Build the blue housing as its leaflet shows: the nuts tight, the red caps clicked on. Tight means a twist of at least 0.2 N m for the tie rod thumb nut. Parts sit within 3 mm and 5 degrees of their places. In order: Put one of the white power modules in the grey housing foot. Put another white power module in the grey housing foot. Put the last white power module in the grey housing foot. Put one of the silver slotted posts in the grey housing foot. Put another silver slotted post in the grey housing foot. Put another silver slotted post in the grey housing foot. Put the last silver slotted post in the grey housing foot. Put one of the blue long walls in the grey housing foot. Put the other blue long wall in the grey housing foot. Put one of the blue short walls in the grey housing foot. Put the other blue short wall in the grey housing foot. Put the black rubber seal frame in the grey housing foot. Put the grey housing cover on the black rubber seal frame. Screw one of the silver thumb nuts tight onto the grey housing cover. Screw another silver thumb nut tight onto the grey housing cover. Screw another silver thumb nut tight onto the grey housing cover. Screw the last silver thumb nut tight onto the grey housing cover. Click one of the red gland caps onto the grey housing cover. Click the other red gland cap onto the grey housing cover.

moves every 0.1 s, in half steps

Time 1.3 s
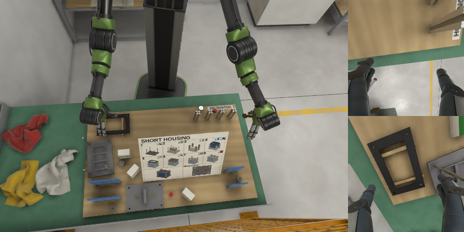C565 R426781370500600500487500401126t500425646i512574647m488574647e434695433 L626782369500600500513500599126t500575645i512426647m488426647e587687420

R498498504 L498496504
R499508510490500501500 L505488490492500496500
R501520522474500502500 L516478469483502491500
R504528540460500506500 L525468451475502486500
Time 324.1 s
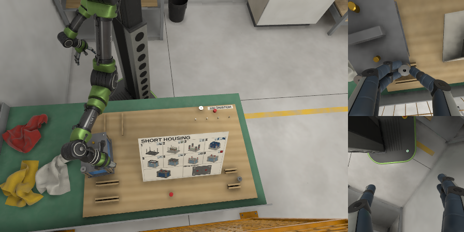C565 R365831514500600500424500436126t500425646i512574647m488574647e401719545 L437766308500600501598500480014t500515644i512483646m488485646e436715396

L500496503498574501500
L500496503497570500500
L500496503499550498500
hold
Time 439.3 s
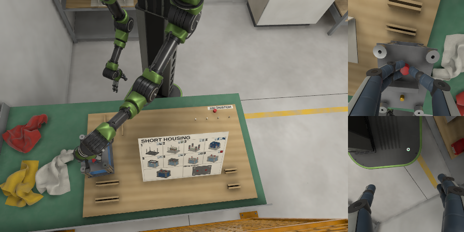C565 R419880493500600500460500408126t500425646i512574647m488574647e438768537 L421766314502600498402502481008t500514644i512489646m488487645e482727390

hold
hold
Lt500484493i500515494m500515494
Lt500494498i500505498m500505498
Lt500501500i500499500m500499500
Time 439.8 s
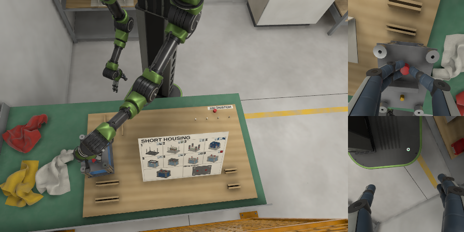C565 R419880493500600500460500408126t500425646i512574647m488574647e438768537 L421765314502600498402502481010t500515644i512489647m488486646e482727390

Lt500502500i500498500m500498500
Lt500503500i500497500m500497500
Lt500504499i500497499m500497499
Lt500513501i500484499m500487500
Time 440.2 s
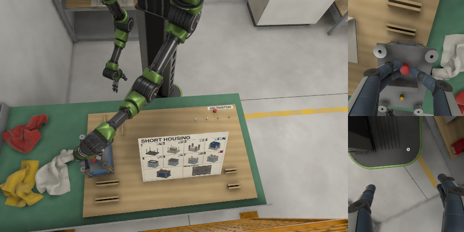C565 R419880493500600500460500408126t500425646i512574647m488574647e438768537 L421765314502600498402502481018t500519644i512485646m488482646e482727390

Lt500513501i500482499m500485500
Lt500510501i500487500m500489501
hold
Lt500502500
hold
L503494503t500501500
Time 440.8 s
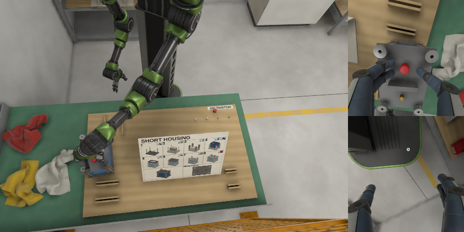C565 R419880493500600500460500408126t500425646i512574647m488574647e438768537 L421765314502600498402502481044t500531645i512470646m488469647e482727390

L508466506
L519438512500496502500
L550430530500488502500
L585446548500480502500
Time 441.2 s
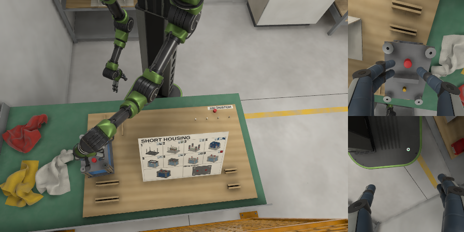C565 R419880493500600500460500408126t500425646i512574647m488574647e438768537 L424757315501600498402501479045t500531645i512470646m488469647e483729391

L610468561502476502500
L620482567502474502500
L622490569502472500500
L621494571502472500500
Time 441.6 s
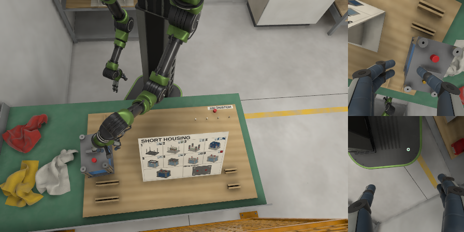C565 R419880493500600500460500408126t500425646i512574647m488574647e438768537 L443753326500600498407499464045t500531645i512469646m488469647e493744398

L620496569502472500500
L620498569502472500500
L622500569502472498500
L622502569502472498500
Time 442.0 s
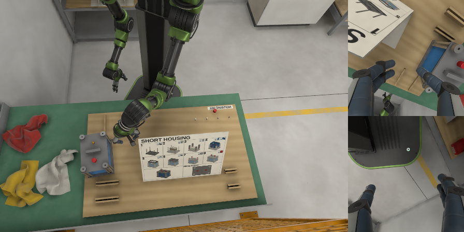C565 R419880493500600500460500408126t500425646i512574647m488574647e438768537 L464752338500600498414499449045t500531645i512469646m488469647e503755406

L622506569502474498500
L620512569502474500500
L621518565502474500500
L621524563502472500500
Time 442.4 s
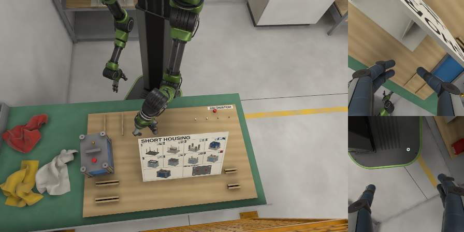C565 R419880493500600500460500408126t500425646i512574647m488574647e438768537 L484754349500600498423499436045t500531645i512469646m488469647e513763416

L622528560502474500500
L620532561502474500500
L620532561500474500500
L620532561500474500500
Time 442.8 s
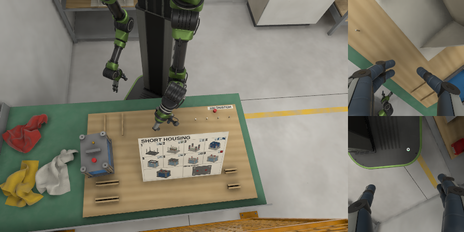C565 R419880493500600500460500408126t500425646i512574647m488574647e438768537 L505759359499600499434498425045t500531645i512469646m488469647e522770428

L620530559502476500500
L620530559502476500500
L620528559502476498500
L620528561502476498500
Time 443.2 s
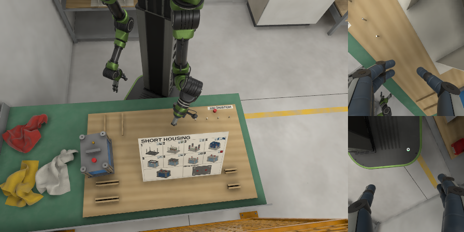C565 R419880493500600500460500408126t500425646i512574647m488574647e438768537 L526764369499600499446498416045t500531645i512469646m488469647e528773441

L618526561502478498500
L618528561502478500500
L618526561502478498500
L619526563502476498500
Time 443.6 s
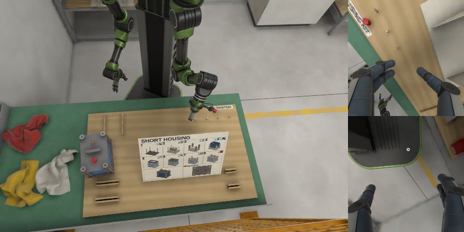C565 R419880493500600500460500408126t500425646i512574647m488574647e438768537 L544769378499600499456499410045t500531645i512469646m488469647e529775451

L619526563502476498500
L617528564502476498500
L615530564502478498500
L613532563502478498500
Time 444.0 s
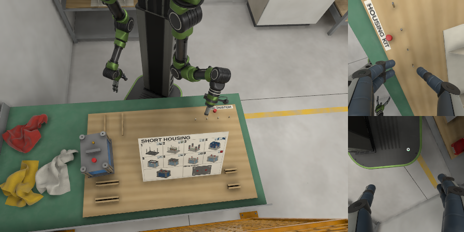C565 R419880493500600500460500408126t500425646i512574647m488574647e438768537 L567774391499600499471499404045t500531645i512469646m488469647e529775456

L601540555502480498500
L584548547502484498500
L552556529502490498500
L524556515
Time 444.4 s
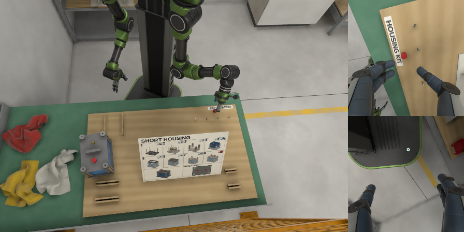C565 R419880493500600500460500408126t500425646i512574647m488574647e438768537 L582782399499600500481500402045t500531645i512469646m488469647e529775458

L505544503
L500528500
L500514500
hold
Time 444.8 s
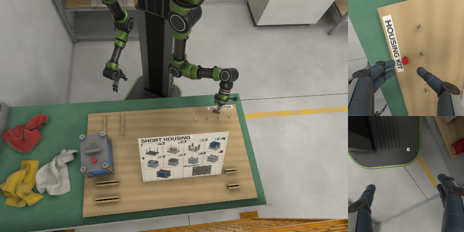C565 R419880493500600500460500408126t500425646i512574647m488574647e438768537 L583788399500600500481500402045t500531645i512469646m488469647e526775460

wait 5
L498500500
hold
hold
L498512500t500496500i500504500m500505500
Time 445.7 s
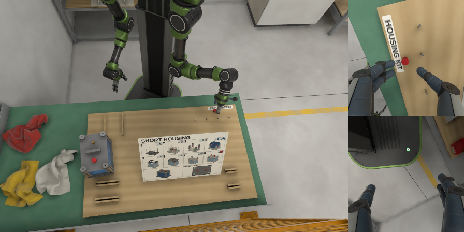C565 R419880493500600500460500408126t500425646i512574647m488574647e438768537 L583788399500600500481500402045t500531645i512469646m488469647e525775460

L498528502
L498542502t500496500i500504500m500505500
L500546502t500496500i500504500m500505500
L500540502t500496500i500504500m500505500
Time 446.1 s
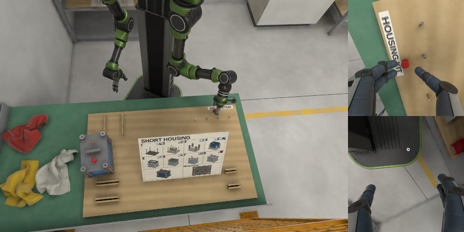C565 R419880493500600500460500408126t500425646i512574647m488574647e438768537 L583794399500600500481500402035t500527645i512474646m488475647e523775462

L500532502t500496500i500504500m500505500
L500522500t500496500i500504500m500505500
L498514500t500496500i500504500m500505500
L498508500t500496500i500504500m500505500
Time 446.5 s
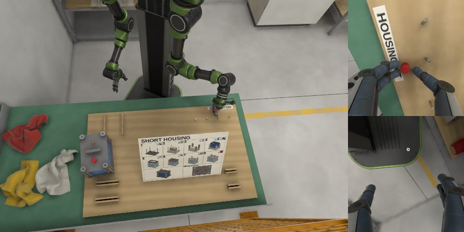C565 R419880493500600500460500408126t500425646i512574647m488574647e438768537 L583799399500600500481500402025t500522645i512479646m488481647e521775463

Lt500496500i500504500m500505500
Lt500496500i500504500m500505500
Lt500496500i500504500m500505500
Lt500496500i500504500m500505500
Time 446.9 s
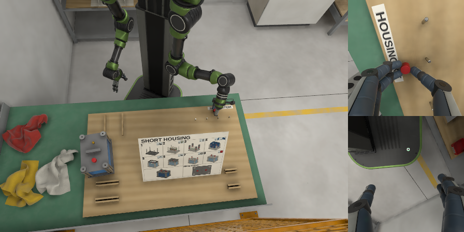C565 R419880493500600500460500408126t500425646i512574647m488574647e438768537 L583800399500600500481500402015t500517645i512483646m488486647e521775463

Lt500501500i500504500m500501499
Lt500501500i500504500m500500499
Lt500497499i500501500m500503499
Lt500492498i500502499m500506499
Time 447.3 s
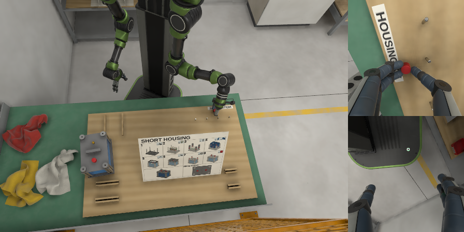C565 R419880493500600500460500408126t500425646i512574647m488574647e438768537 L583800399500600500481500402014t500518645i512486647m488487646e521775463

Lt500493498i500501499m500505499
Li500503498
Lm500505498
Li500504499
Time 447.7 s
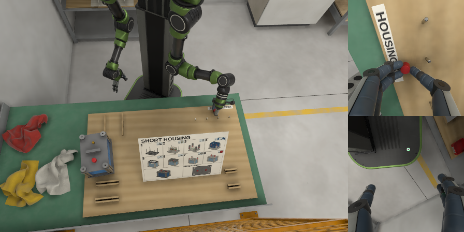C565 R419880493500600500460500408126t500425646i512574647m488574647e438768537 L583799399500600500481500402012t500516645i512485646m488488647e521775463

L500494500t500494498m500506498
L496466499
L487436495498502500500
L457422483498508500500
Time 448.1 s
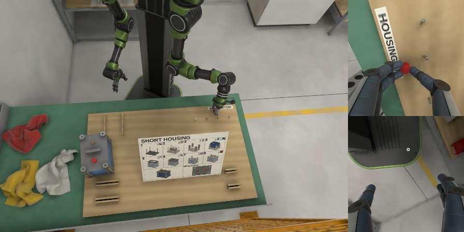C565 R419880493500600500460500408126t500425646i512574647m488574647e438768537 L582795399500600500481500402012t500515645i512485646m488488647e522775462

L426428472500516502500
L399442461500522502500t500493497i500505498m500507497
L385454456500524502500t500492497
L379462456500526500500
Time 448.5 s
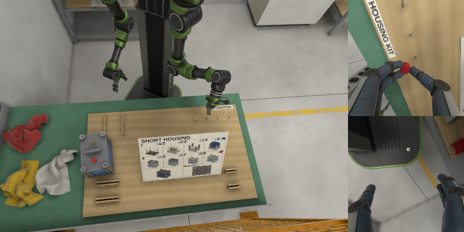C565 R419880493500600500460500408126t500425646i512574647m488574647e438768537 L567784393500600500471500404011t500515645i512485646m488488646e523775462

L379466456500526500500
L379470454500526502500
L379470454498524502500
L379470454498524502500
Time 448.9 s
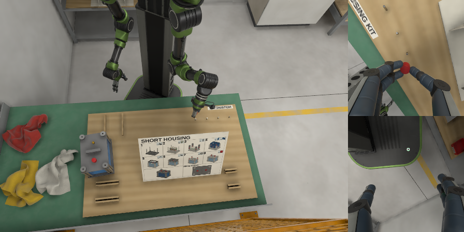C565 R419880493500600500460500408126t500425646i512574647m488574647e438768537 L547778385501600501456501410011t500515645i512485646m488488646e524775462

L377470454498524502500
L377470454500526502500
L377470456500526502500
L377470456498526502500
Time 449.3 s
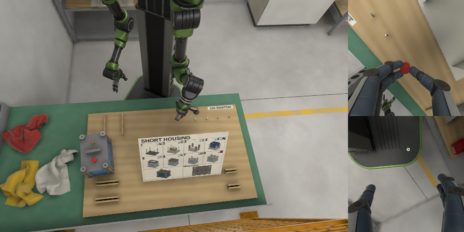C565 R419880493500600500460500408126t500425646i512574647m488574647e438768537 L526773377501600501443501418011t500515645i512485646m488488646e526775455

L377470456498524502500
L377470454498524502500
L377470454500524502500
L377468454500526502500
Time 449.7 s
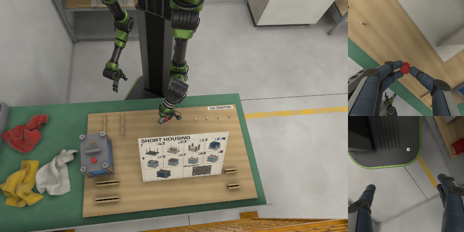C565 R419880493500600500460500408126t500425646i512574647m488574647e438768537 L505768369501600500432501427011t500515645i512485646m488488646e523774442

L379468456500526502500
L379468456498526502500
L379470456498526502500
L377470456498524502500
